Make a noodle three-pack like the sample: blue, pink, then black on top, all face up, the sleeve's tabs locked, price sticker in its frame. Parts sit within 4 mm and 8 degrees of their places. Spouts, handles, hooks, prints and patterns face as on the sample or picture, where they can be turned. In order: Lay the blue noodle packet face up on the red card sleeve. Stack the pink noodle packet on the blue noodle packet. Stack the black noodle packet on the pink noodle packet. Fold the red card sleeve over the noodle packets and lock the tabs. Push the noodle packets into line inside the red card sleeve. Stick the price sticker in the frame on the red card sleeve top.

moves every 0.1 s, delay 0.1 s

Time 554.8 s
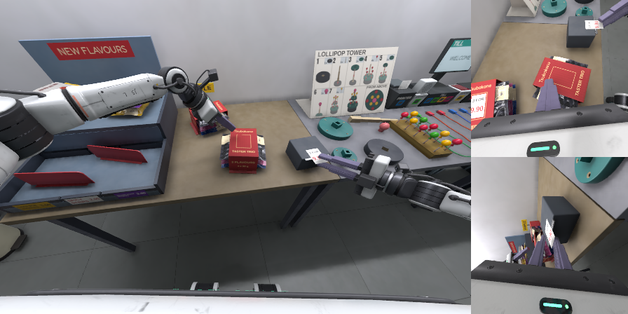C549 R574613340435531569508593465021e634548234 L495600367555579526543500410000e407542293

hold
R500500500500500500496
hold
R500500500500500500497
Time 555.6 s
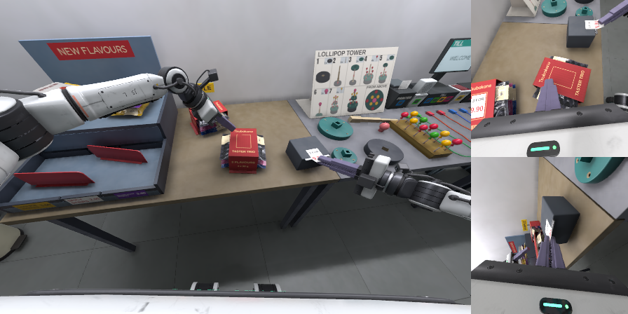C549 R574613340435531569508593465003e634548234 L495600367555579526543500410000e407542293

hold
hold
hold
hold
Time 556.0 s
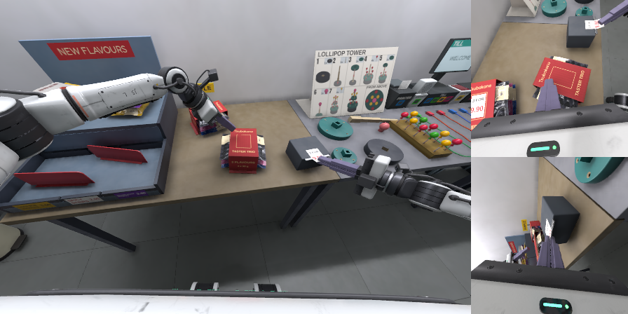C549 R574613340435531569508593465000e634548234 L495600367555579526543500410000e407542294

R500495500
R500489500
R499483500
R495480501
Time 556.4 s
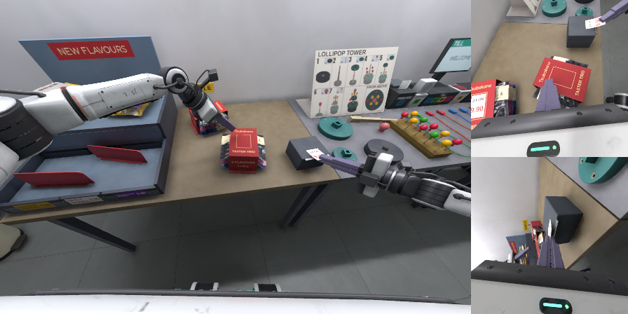C549 R574611340435531569508593465000e635547233 L495600367555579526543500410000e407542293

R481483505500502500500
R467489509500504500500
R461494510500504500500
R463497510500504500500
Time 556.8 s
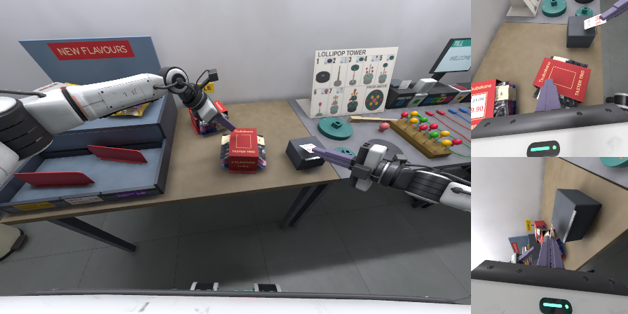C549 R564603343438531572507593465000e635546233 L495600367555579526543500410000e407542294

R465498508500504500500
R467499507500503500500
R470498507500503500500
R468497509500504500500
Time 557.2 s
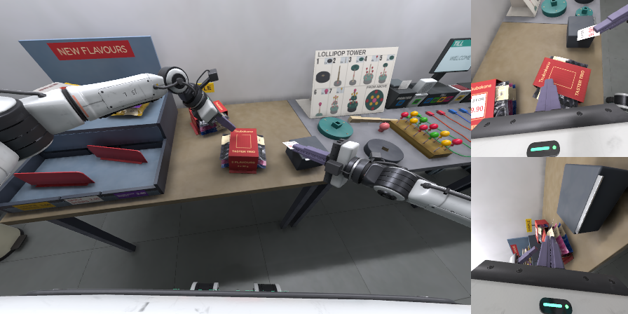C549 R548603346442532575505593464000e632559237 L495600367555579526543500410000e407542294

R461497511500505500500
R457496512500505500500
R456496511500505500500
R455497511501506500500
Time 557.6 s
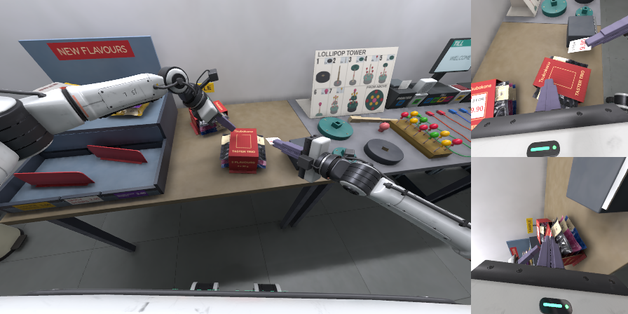C549 R530601350447532578503593464000e621578243 L495600367555579526543500410000e407542293

R455496512501506500500
R457497511500505500500e457527523
R461498509500504500500e460520521
R470501506500503500500e467516513
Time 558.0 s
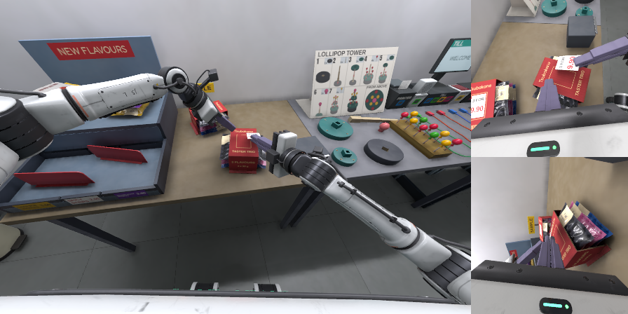C549 R511600355454532583500593464000e602594253 L495600367555579526543500410000e407542293

R482504504e479510505
R492505502e490505500
R497504500500500500500e497502499
hold
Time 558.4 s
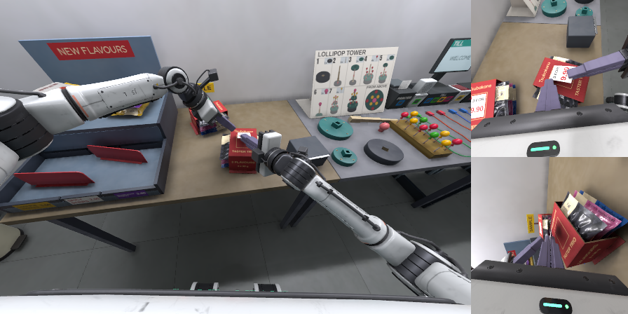C549 R504601357455532584499593464000e592599256 L495600367555579526543500410000e407542294

hold
R501499500
hold
hold
hold
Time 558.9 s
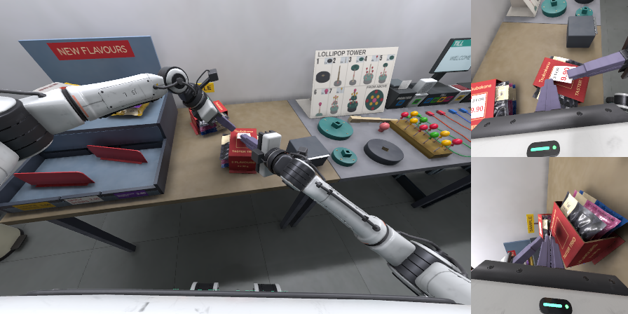C549 R504601357455532584499593464000e592599256 L495600367555579526543500410000e407542293

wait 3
R501503500
R501506499
R500509499 L505502500
R500511499 L512504500
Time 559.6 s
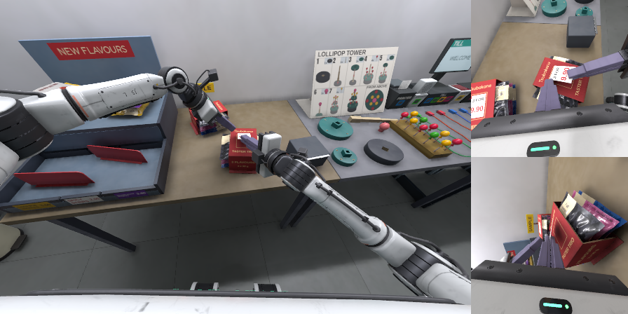C549 R504603356455532584499593464000e592600255 L495600367555579526543500410000e407542293

R500510499 L521507499
R500507500 L526510499
R500504500 L523514499
L515516500
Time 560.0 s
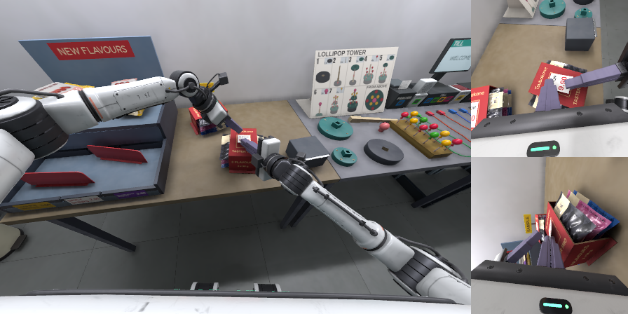C549 R504607356456532584499593464000e591601253 L503603367555579526543500410000e413543296

L507514500
R500499500500500500513 L502511500
R500498501 L500506500
R500497501
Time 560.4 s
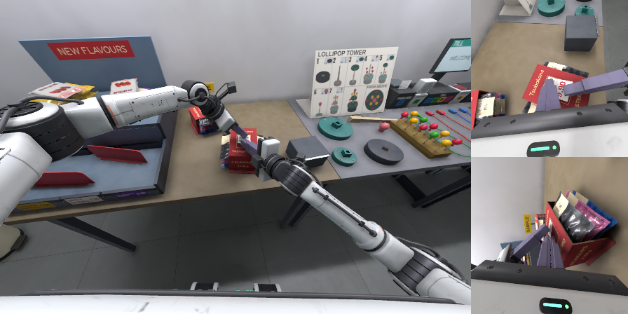C549 R504607356456532584499593464000e592601253 L507608367556579527543500410000e416546297

R500497501
R500498501
R500498501
hold
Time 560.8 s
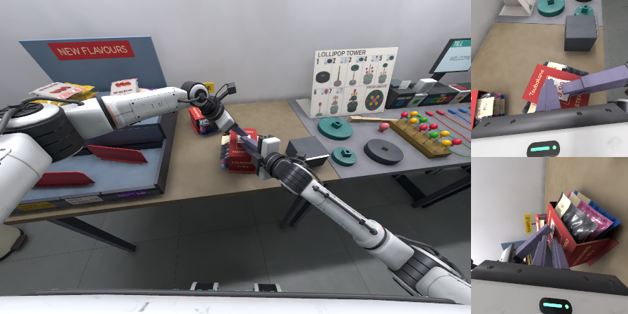C549 R504606357456532584499593464013e592600254 L507609367556579526543500410000e416546297

hold
R502499496
R505499491
R509499485
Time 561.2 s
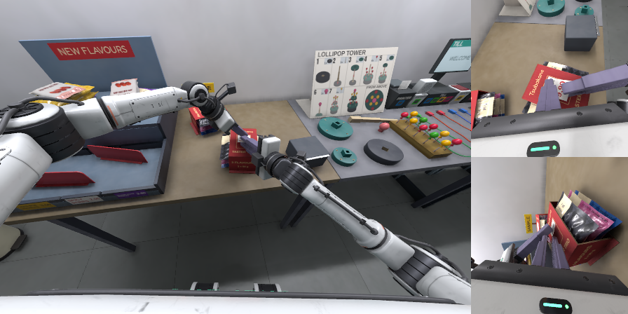C549 R505605356455532584499593464013e592600254 L507609367556579526543500410000e416546297

R511497480 L500503500
R513488475 L500500500
R515479472500500500520 L500496499
R516475470 L500489494
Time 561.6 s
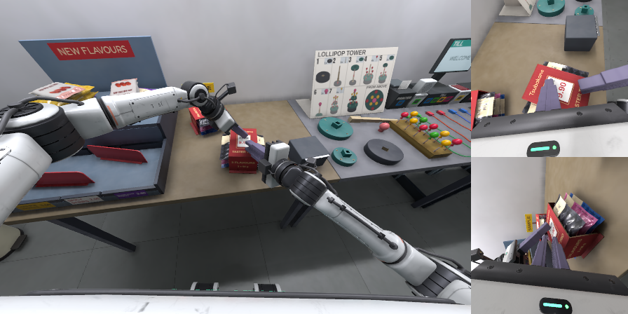C549 R509602347455532584499593464013e598600248 L507609367556579526543500410000e416546297

R516476468500500500540 L499485487
R515480470 L499491479e485489496
R513485475500500500517 L499499474e484491495
R510490483 L499507480e487497495
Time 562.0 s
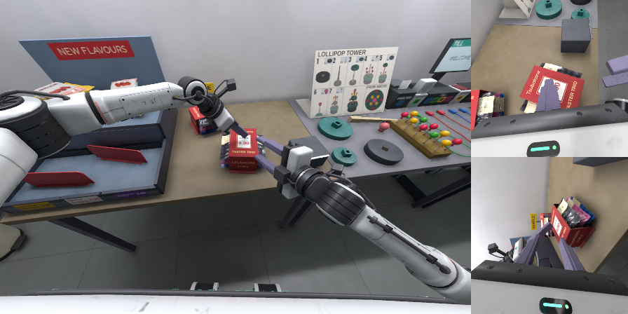C549 R516593335455532584499593464052e608595241 L507604362555579527543500410000e412542296

R505494489 L499512490
R502497496 L500512496
R501499499 L500510499
hold
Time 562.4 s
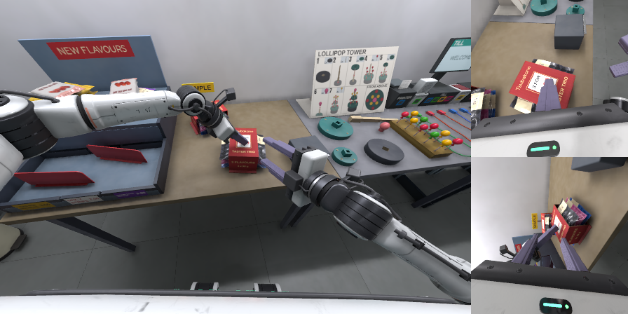C549 R519589328456532584499593464060e612592238 L507608355555579527543500410000e409542294

hold
hold
hold
L500498500
L500492500
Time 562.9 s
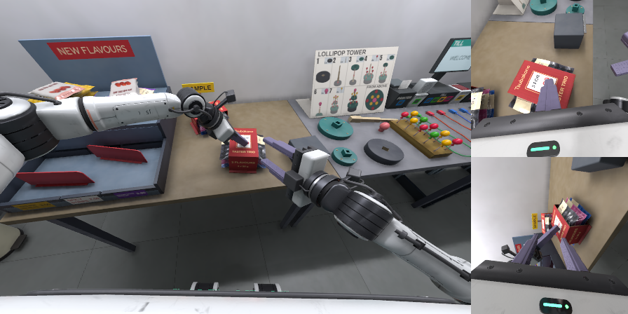C549 R519589328456532584499593464060e612592238 L507608355556579526543500410000e409543294

L499479500
L496469499500500500516
L492460497
L489456494500500500540
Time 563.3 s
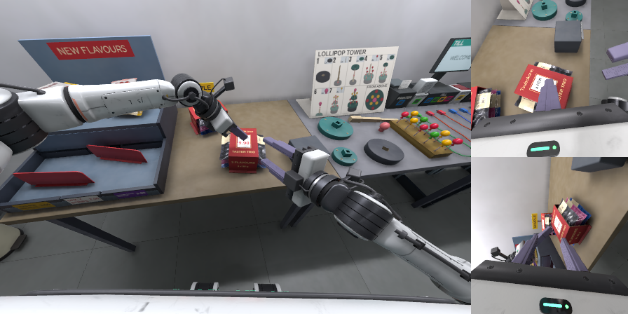C549 R519589328456532584499593464060e612592238 L506600355555579527543500410000e407539294

L488460494500500500540
L490467495500501500540
L493478497500501500537
L496487498
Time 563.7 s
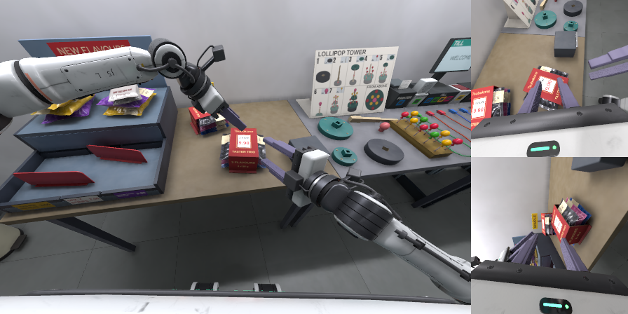C549 R519589328455532584499593464060e612592238 L501581352556579527543501410052e402531291

L498494499
hold
L500500500
hold
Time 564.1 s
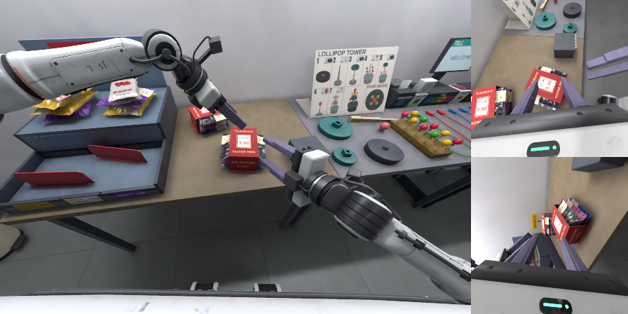C549 R519589328456532584499593464060e612592238 L500579352556579527543500410060e401530290

hold
hold
hold
hold
